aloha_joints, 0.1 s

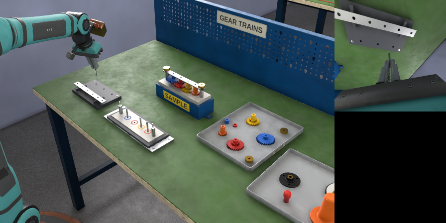R joints -4 -3 109 0 55 1, 686 41 116, 32 2 -95, -5 100 0, 5. Camera -459 -861 834, 74 37 -56, 42 -91 -5
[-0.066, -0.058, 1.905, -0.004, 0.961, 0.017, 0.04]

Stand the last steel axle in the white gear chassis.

[0.015, -0.125, 1.923, -0.017, 1.011, 0.055, 0.00]
